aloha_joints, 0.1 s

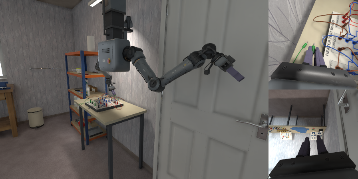R joints -8 45 78 91 -10 -85 18, 123 -934 1287, -6 -77 -63, 98 7 -18, 25. L joints 19 68 -49 54 -68 37 161, 318 527 892, 9 -64 -76, -99 -14 0, 11. Torso joints 577. Base. Camera -686 -1102 1355, 63 75 -20, 77 -64 2
[0.340, 1.186, -0.848, 0.944, -1.195, 0.642, 2.805, 0.12, -0.145, 0.788, 1.365, 1.587, -0.176, -1.484, 0.306, 0.27, 0.577, 0.000, 0.000, 0.000]

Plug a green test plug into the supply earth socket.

[0.206, 1.329, -0.718, 1.193, -1.135, 0.525, 2.926, 0.00, -0.146, 0.787, 1.364, 1.589, -0.175, -1.484, 0.308, 0.27, 0.577, 0.000, 0.000, 0.000]
